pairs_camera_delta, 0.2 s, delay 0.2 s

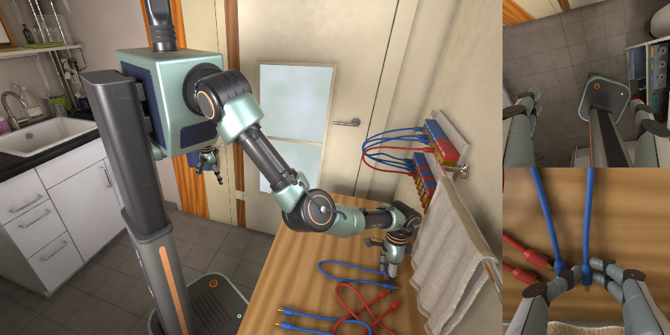R 442 341 821, 8 87 49, 29 -49 82, 9, tips 0 -13 144, 12 12 146, -12 14 146. L -211 49 1275, 2 86 51, 81 29 -51, 126, tips 0 75 145, 12 -74 147, -12 -74 147. Base. Camera 1523, -2 -86 -51

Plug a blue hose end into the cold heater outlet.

R: position x=-8 y=-74 z=-43 rotation rx=+0.4 ry=+2.6 rz=-0.5 grip=-9 thumb thumb_x=+0 thumb_y=+31 thumb_z=-20 index index_x=+0 index_y=-27 index_z=-14 middle middle_x=+0 middle_y=-27 middle_z=-13 | L: position x=+0 y=+0 z=+0
